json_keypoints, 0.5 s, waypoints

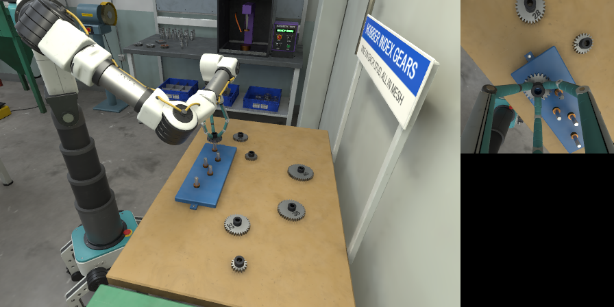R 511 -173 103, 2 -1 -100, -28 -96 1, 21, tips 0 -16 199, 15 10 199, -15 10 199. Base. Camera 23 -1080 694, 44 70 -56, 86 -52 3
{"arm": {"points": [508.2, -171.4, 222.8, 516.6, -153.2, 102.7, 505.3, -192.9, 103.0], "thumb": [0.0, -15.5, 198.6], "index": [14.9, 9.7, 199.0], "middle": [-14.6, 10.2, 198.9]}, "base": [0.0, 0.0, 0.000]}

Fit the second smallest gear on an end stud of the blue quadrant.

{"arm": {"points": [510.9, -171.6, 218.6, 515.5, -160.6, 98.5, 508.1, -185.9, 98.8], "thumb": [0.0, 1.0, 193.3], "index": [-10.1, -2.3, 189.0], "middle": [10.4, -1.8, 188.9]}, "base": [-0.1, 0.0, 0.000]}
